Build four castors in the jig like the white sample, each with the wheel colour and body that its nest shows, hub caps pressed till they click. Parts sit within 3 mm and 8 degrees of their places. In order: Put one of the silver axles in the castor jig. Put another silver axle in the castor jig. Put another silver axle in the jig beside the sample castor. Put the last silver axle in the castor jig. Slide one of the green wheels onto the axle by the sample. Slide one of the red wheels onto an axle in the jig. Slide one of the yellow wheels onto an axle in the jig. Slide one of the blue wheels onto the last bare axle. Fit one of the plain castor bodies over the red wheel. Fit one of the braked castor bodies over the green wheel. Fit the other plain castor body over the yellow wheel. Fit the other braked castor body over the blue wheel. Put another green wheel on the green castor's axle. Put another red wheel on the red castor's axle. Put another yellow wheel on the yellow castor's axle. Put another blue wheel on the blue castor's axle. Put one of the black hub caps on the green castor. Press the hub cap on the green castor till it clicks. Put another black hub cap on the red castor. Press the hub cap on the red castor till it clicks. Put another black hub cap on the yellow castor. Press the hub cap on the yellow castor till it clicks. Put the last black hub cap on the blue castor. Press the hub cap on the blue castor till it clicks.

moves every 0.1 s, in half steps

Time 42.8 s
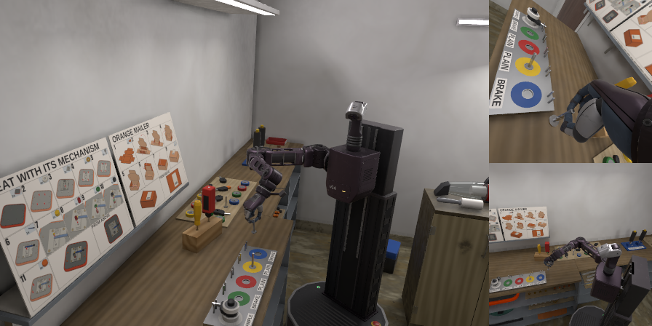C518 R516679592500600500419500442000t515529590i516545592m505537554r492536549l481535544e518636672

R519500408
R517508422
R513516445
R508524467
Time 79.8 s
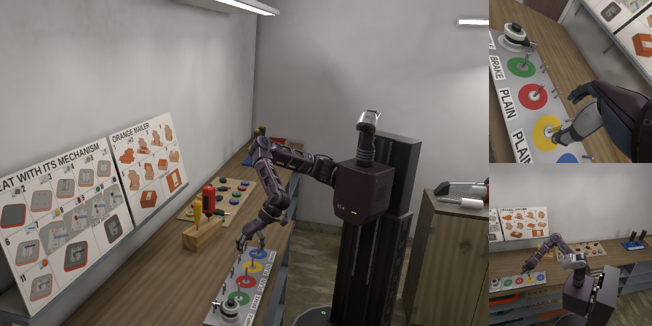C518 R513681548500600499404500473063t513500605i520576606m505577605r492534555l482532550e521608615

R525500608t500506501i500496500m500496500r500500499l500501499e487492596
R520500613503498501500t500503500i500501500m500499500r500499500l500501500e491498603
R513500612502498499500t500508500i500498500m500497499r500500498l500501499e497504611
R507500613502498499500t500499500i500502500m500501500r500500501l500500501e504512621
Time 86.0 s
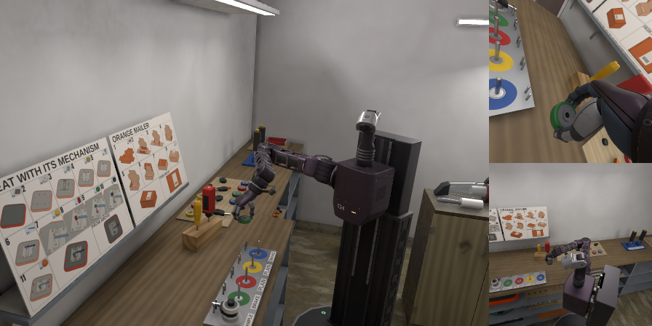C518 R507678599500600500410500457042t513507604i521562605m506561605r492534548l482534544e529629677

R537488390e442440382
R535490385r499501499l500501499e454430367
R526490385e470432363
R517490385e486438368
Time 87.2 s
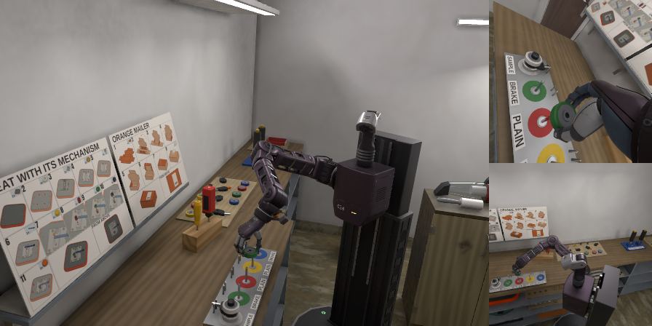C518 R510672528501600501409501458042t513507604i521562605m506561605r491535547l482535543e524611604

R475492405t503524496i498487497m499487496r500501500e530530421
R478492419e528536430
R482494436
R485496452
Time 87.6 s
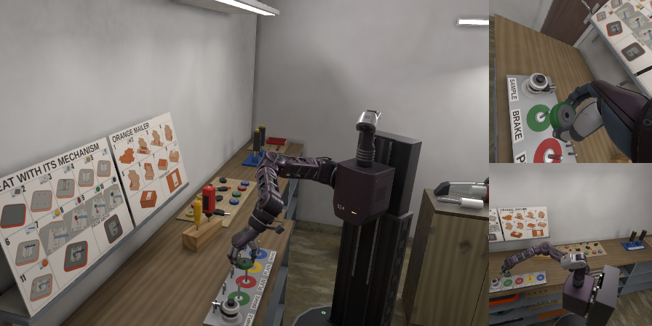C518 R506671511501600500410501457042t515507604i520562605m505561605r491536547l482535543e530616589

R490498471
R496498488t500524496
R499498498
hold
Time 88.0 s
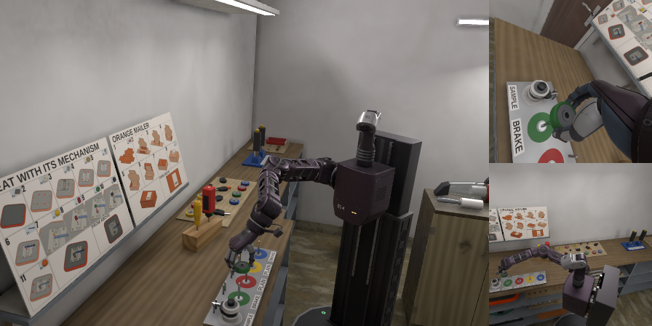C518 R504671507501600500410500457042t515506604i520561605m505561605r491536547l482535543e533619585

hold
Rt499525497i498488498
hold
hold
R502498504
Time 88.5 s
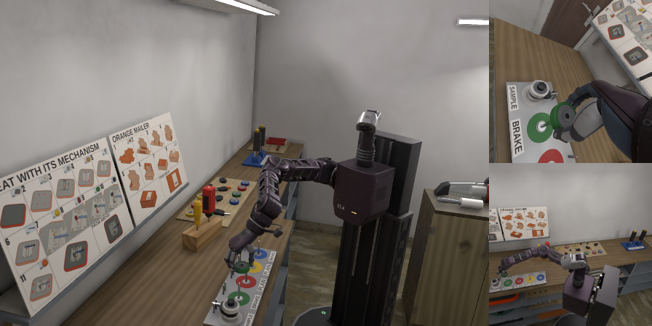C518 R504671507501600499410500457042t513506604i519561606m505561605r491536547l482535543e533619585

hold
hold
hold
R499508498
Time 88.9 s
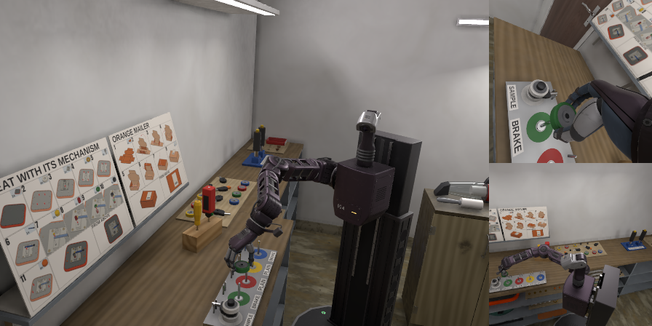C518 R504671507501600499410500457042t513506605i519561606m505561605r491536547l482535543e532618585

R496518496
R496532497
R499538498
R503538501
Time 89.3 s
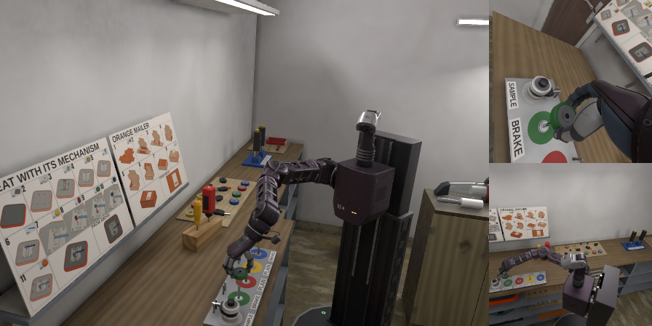C518 R503678507501600500410500457042t513506605i519561606m505561605r491536547l482535543e532622584

R503534501
R503526501
R502518499
R504514498
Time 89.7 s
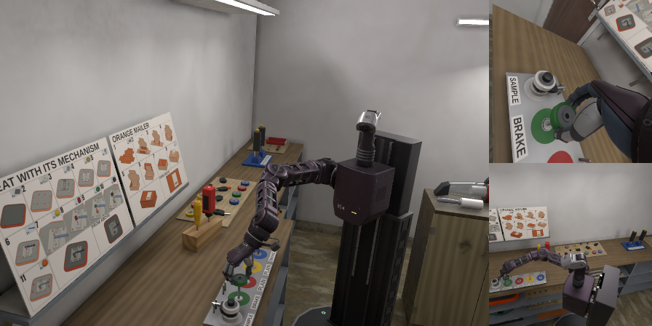C518 R503683507501600500410500457042t513506605i519561606m505561605r491536547l482535543e532626584

R504510500
R503508501
hold
R502502499
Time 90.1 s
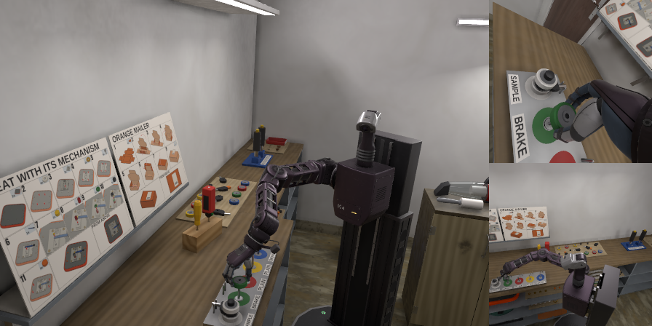C518 R503685507501600499410500457042t513506605i519561606m505561605r491536547l482535543e532627584

hold
hold
hold
R503510501
R503524501
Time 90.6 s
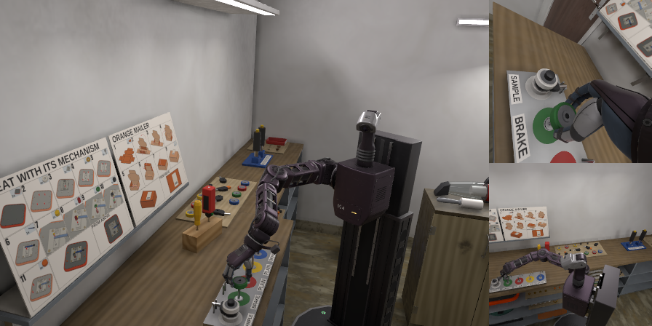C518 R503685507501600499410500457042t513506605i519561606m505561605r491536547l482535543e532627584

R503538501e503518492
R502542499e505518493
R503536501
R501526502
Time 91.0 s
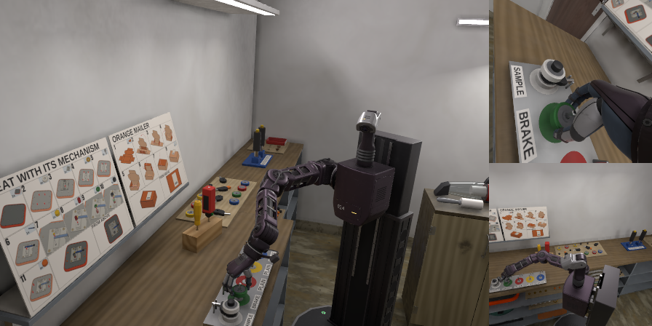C518 R503694507501600500410500457042t513506605i519561606m505561605r491536547l482535543e533631582

R501518502
R502514499t500519498i499491498m500491497
R504510498t500507500i500497499m500497499
Rt500499500i500501500m500501500
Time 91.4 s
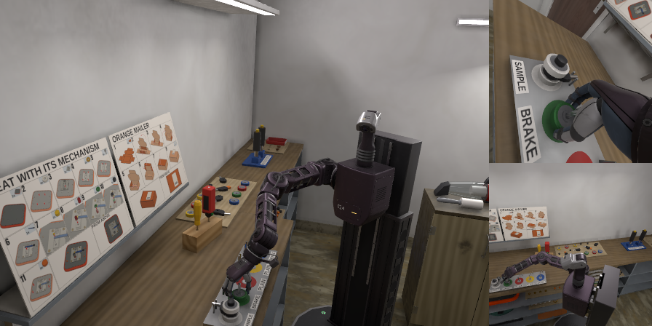C518 R503697507501600500410500457042t513506605i519561606m505561605r491536547l482535543e533633582

R503500501t500497500i500503500m500503500
Rt500495500i500505500m500505500
Rt500495500i500513500m500512500r500498502l501498502
Rt500498500i500510500m500510500r500498505l501498503
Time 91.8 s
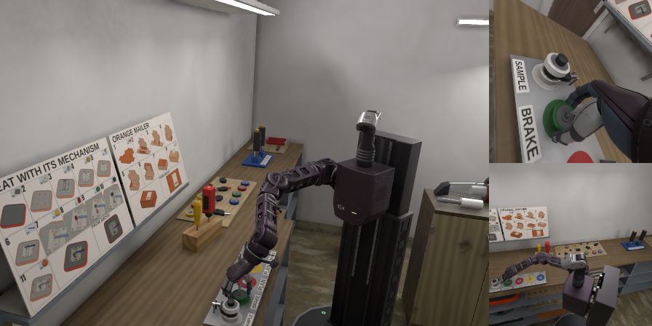C518 R503697507501600500410500457054t513501605i520567606m505567605r491536547l482535543e533634582

Rt500504500i500506500r500500504l500499504
R502486499t500503500i500503500m500504500r500500503l500499503
R502464499r500500502
R504440509l500500501
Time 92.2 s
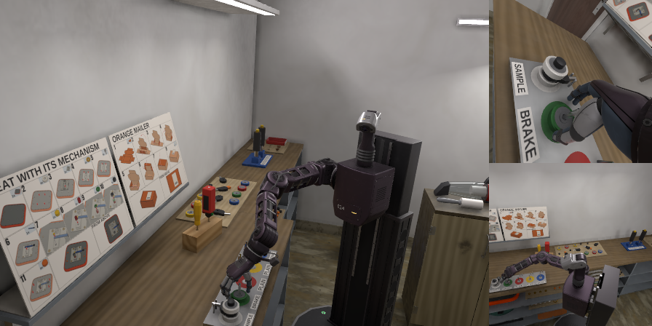C518 R503695506501600499410500457059t513503605i520575606m505574605r492535552l482533547e533632582

R508424525r500500502l500500501
R511426550l500500501e470434553
R518444581r500500502l500500501
R523466605503502501500l501500501
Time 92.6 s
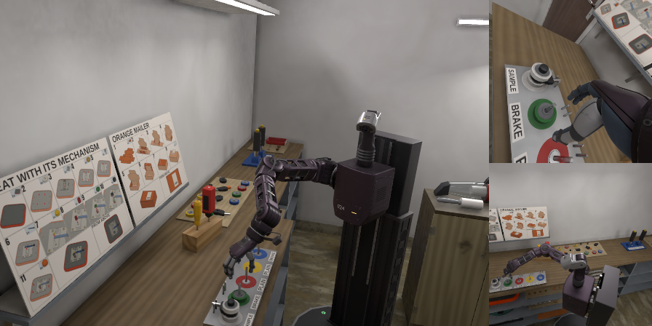C518 R505680516500600499410500457060t513503605i520576606m505575605r492534554l482533548e527619593

R523484614502504499500l501500501
R523496618r500500501l501500501
R520502617502502499500l500500501e475476599
R518504618
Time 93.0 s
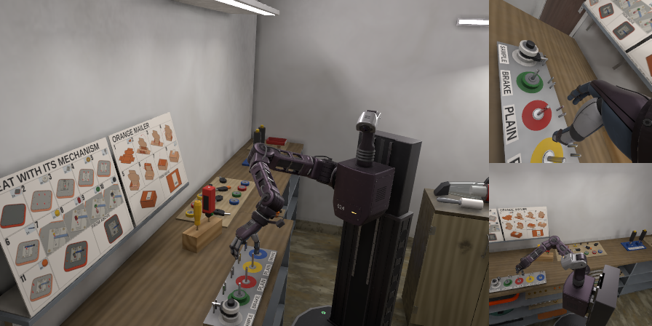C518 R509678540500600499409499459060t513503605i520576606m505575605r492534555l482533550e520613614

R517504616502502499500
R514506618
R507504619
R503506619502498499500e507514622
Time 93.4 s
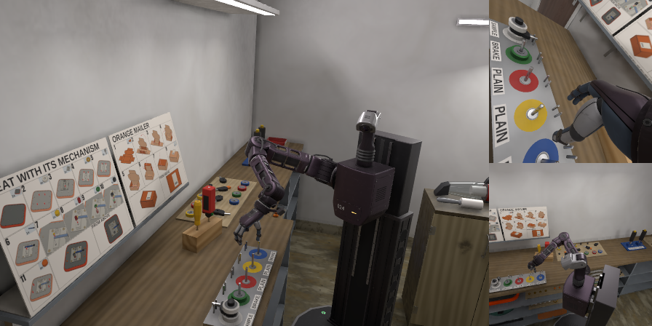C518 R511679564500600499409500460060t513503605i520576606m505575605r492534555l482533550e517613637

R498504617e517520630
R493504617502496499500e529532635
R487504618503496501500e541548638
R482506616503496501500
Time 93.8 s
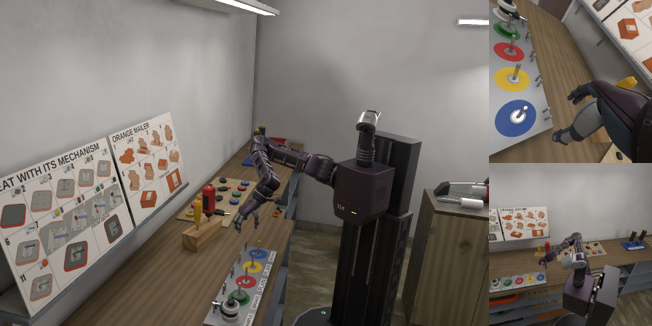C518 R509680588500600500410499457060t513503605i520576606m505575605r492534555l482533550e523620665

R475506613
R467504610500502500500
R461504606500510500500
R454506605502516499500e572560569
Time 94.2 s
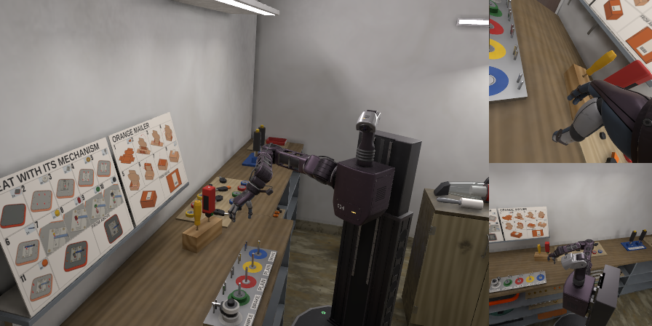C518 R502681612500600499409499459060t513503605i520576606m505575605r492534555l482533550e538636689

R449504604503520501500e563538551
R442504600503520501500
R438504595503520501500
R432504592501518502500
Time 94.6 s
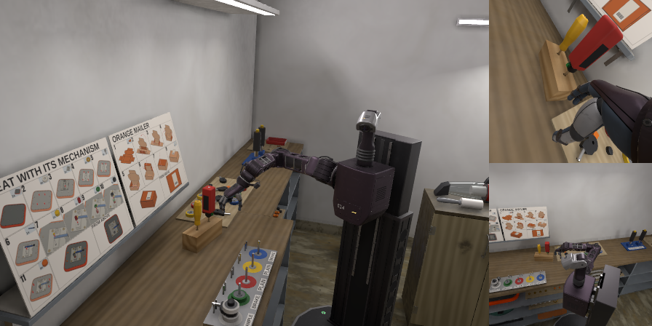C518 R491682633500600500404500472060t513503605i520576606m505575605r492534555l482533550e549642697

R429504591500516500500
R425502588500514500500e505510502
R424504585501514502500
R421504584501512502500
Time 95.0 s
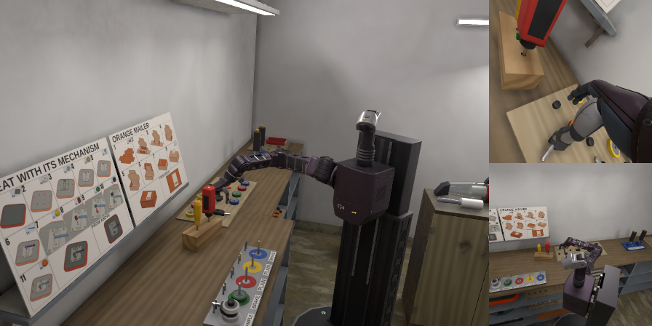C518 R475683652500600500402500482060t513503605i520576606m505575605r492534555l482533550e551644698

R419502580503510501500
R417502577503508501500
R420504573501508502500
R427506565
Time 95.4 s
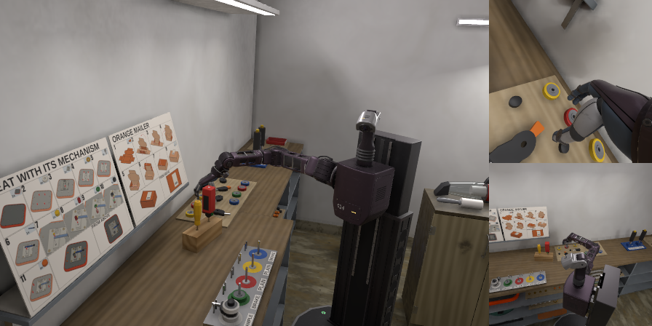C518 R458684669501600500401501488060t513503605i520576606m505575605r492534555l482533550e545639694

R439510552
R454518538503502501500
R471524523
R486520512
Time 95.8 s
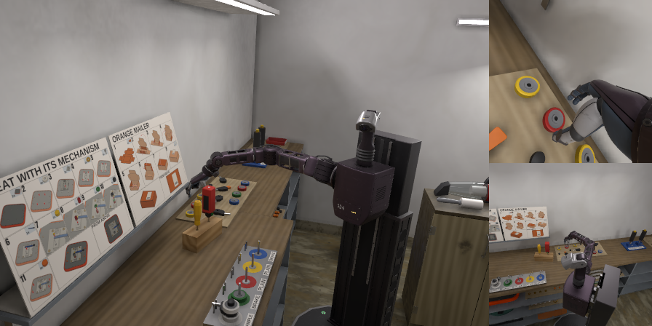C518 R448688678500600500401500490060t513503605i520576606m505575605r492534555l482533550e537636688

R496510502
hold
hold
hold
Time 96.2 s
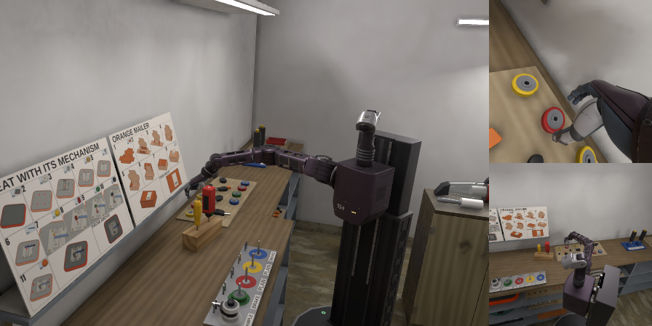C518 R447689678500600501401500490060t513503605i520576606m505575605r492534555l482533550e536635687

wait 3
R504498496
hold
R503498496
hold
hold
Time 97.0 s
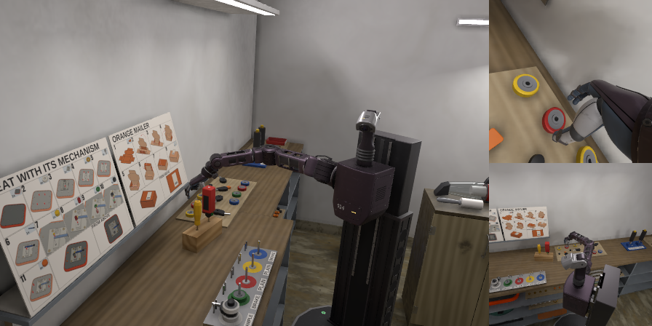C518 R448689678500600501401500490060t513503605i520576606m505575605r492534555l482533550e537635687

R502510499
R502522499498500501500
R502534499
R502538499t500505500i500497499m500495500
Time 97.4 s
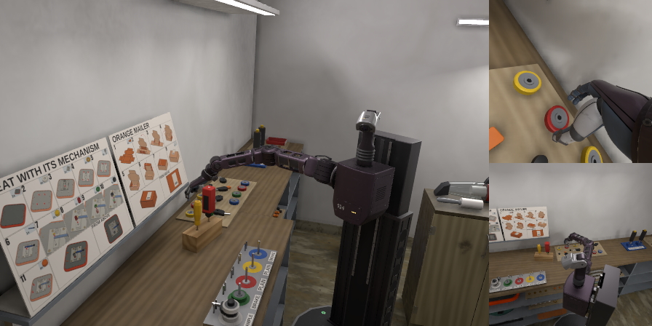C518 R447692678500600500401500490060t513503605i520576606m505575605r492534555l482533550e536636686

R501534497
R503526496i500497500m500495500
R503514496t500504500i500494500m500495500
R504508498t499504500m500495500
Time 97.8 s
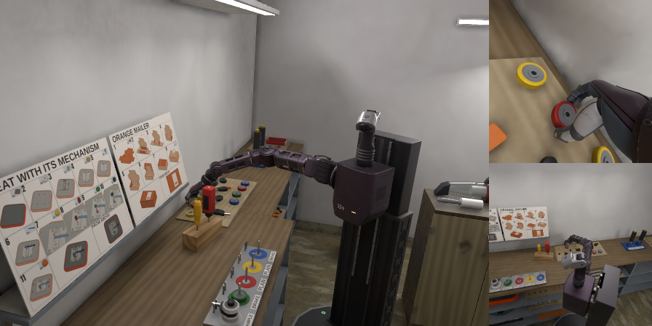C518 R447699678500600500401500490052t513507605i520572605m505570605r492534555l482533550e535636685

Rt499504500i500495500m501495500
Rt500504500i500495500m501500500
Rt500499500i500495500
Rt500503500i500499500m500498500
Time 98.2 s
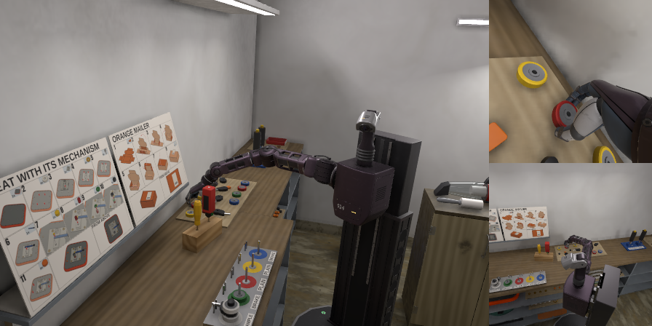C518 R447700678500600500401500490046t512508605i520566605m506568605r492534555l482533550e534636685

Rt501513499i500495500m499493499r500500498l500500499
Rt502522497i499492499m499489498l501500498
Rt502524495i499490498m500489497r500500497
R503486496t502524495i499488498m500487497l501500498
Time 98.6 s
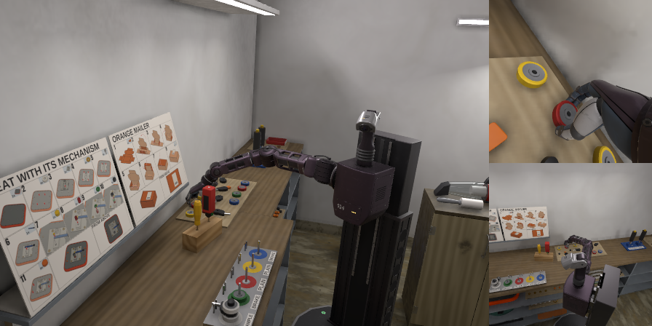C518 R447700678500600500401500490042t513511604i520566605m505566605r492534553l483533548e534636685

R506466495r500500498l501500498
R521452483t501523495r500500498
R542446464r500500498l500500498
R562454445500498500500
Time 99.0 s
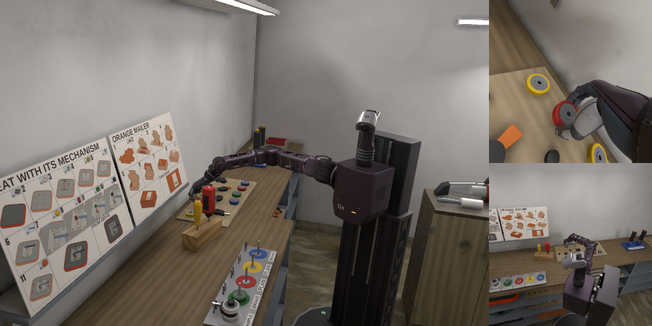C518 R453691673499600500401499490042t513511604i520566605m505566605r492534551l483533546e540637690

R575466434r500500498l500500498
R581478424500496500500
R585484420499494498500
R584488418499494498500r500501498l500501499e529516517
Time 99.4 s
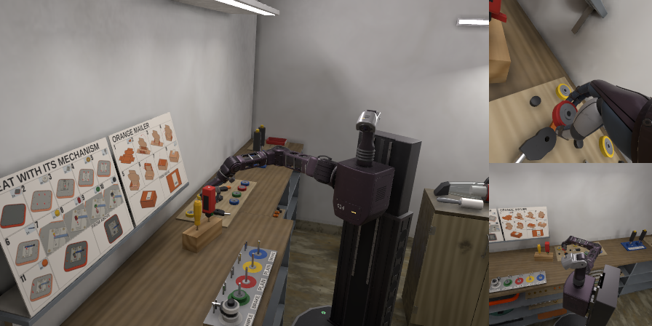C518 R469686658499600500401499487042t513511604i520565605m505566605r492534549l482533544e549640697

R582490417501494497500
R579490412499492498500
R576488411499490498500
R575488407499488498500
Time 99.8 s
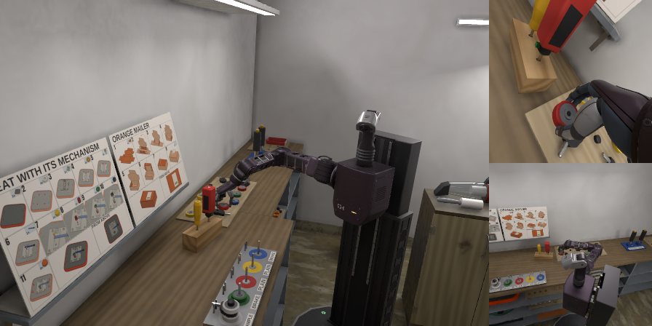C518 R485683641499600500402499482042t513511604i520565605m505566605r492535548l482534544e552641699

R571488405501486497500i498488498r499501499l500501499
R564490404501484497500
R558490400501484497500
R554488397499484498500
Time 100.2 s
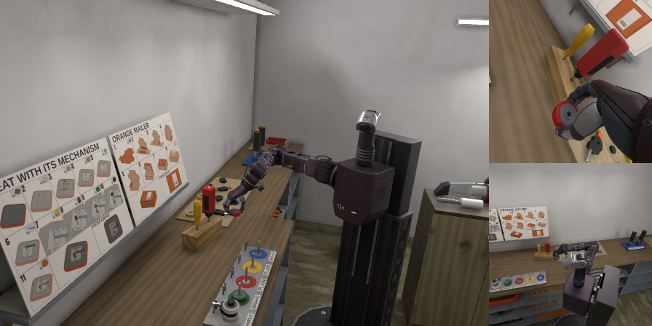C518 R496681624499600501404499473042t513511604i520566605m505566605r491536547l482535543e544637694

R551488395499484498500
R543488394499488498500
R538486392e428460413
R533486390e429450397
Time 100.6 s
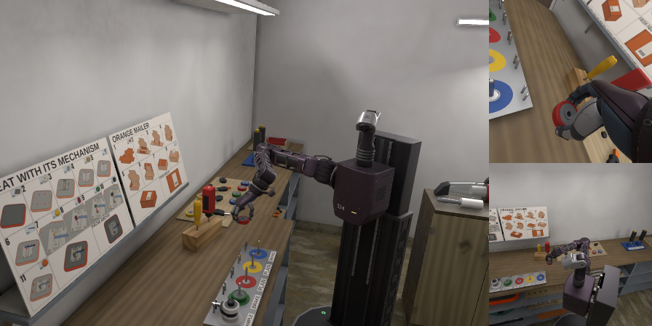C518 R506678599500600500406500465042t513511604i520566605m505566605r491536547l482535543e529631679

R527486388e438436383
R521488389e454426375
R516486387500502500500e470416367
R512486389500506500500e487418366
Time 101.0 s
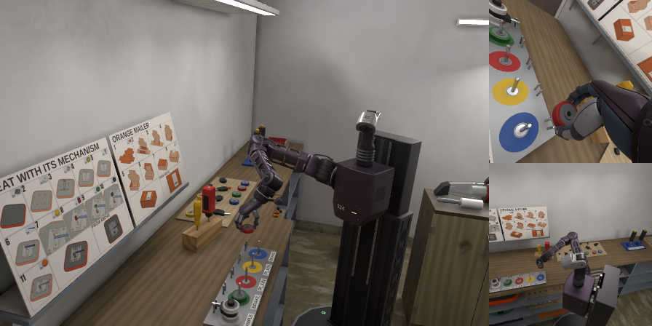C518 R510676577500600501406500467042t513511604i520566605m505566605r491536547l482535543e519616652

R509486386500506500500e499432367
R506486386498506501500e506458377
R504486386498504501500e509484386
R501488390500504500500e518484391
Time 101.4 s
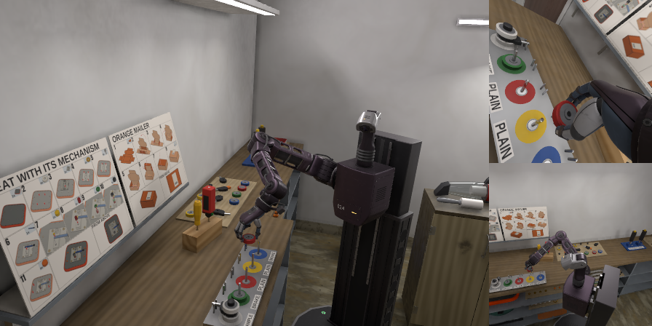C518 R511673553500600501404500471042t513511604i520566605m505566605r491536547l482535543e520606626

R500488395e527480397
R498488405498502501500e527492411
R498488419498502501500t500523495e523504429
R499490436498502501500
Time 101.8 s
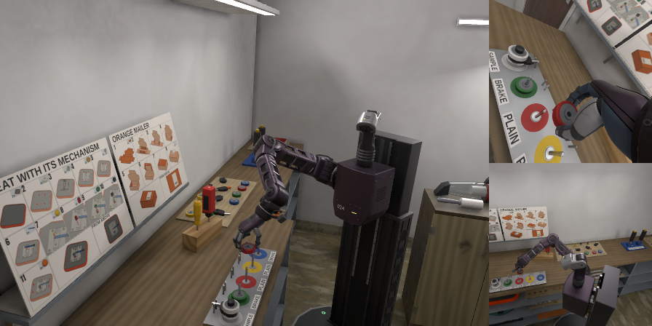C518 R510672536501600501404501472042t513511604i520565605m505566605r491536547l482535543e525604607

R500494451
R500496469
hold
hold
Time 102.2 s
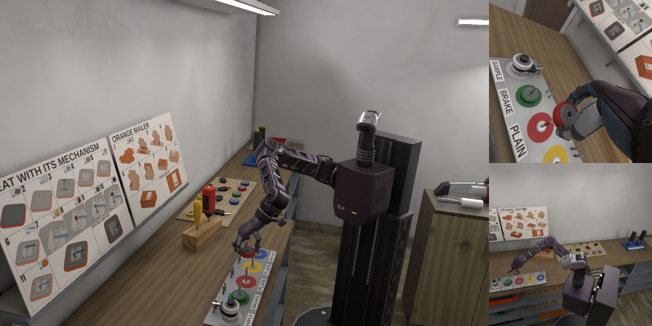C518 R510671529500600500404500473042t511511604i520565605m505566605r491536547l482535543e527606600

R503498501
hold
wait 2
R504498503
R502498504500502500500
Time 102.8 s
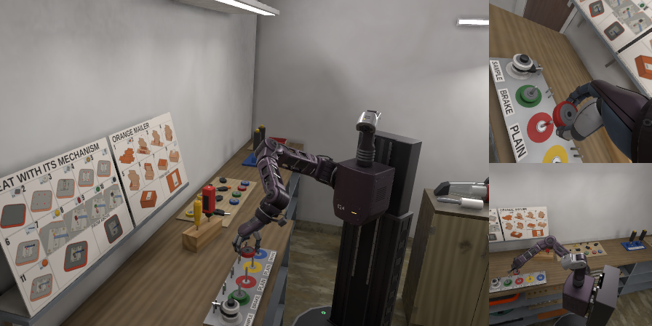C518 R510671529500600500404500473042t511511604i520565605m505566605r491536547l482535543e527606601

hold
Rt503524495
hold
hold
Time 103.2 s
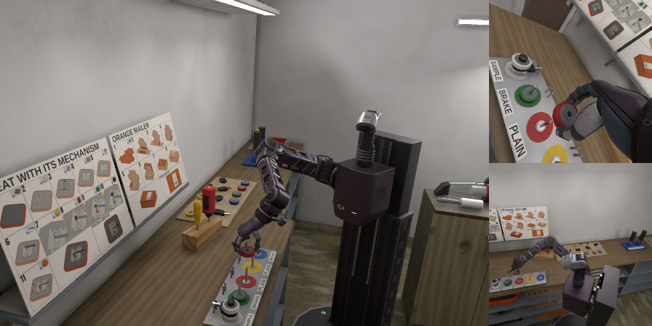C518 R510671529500600500404500474042t512511604i520565605m505566605r491536547l482535543e527606601

R504508498
R505518497
R504530498
R504538498
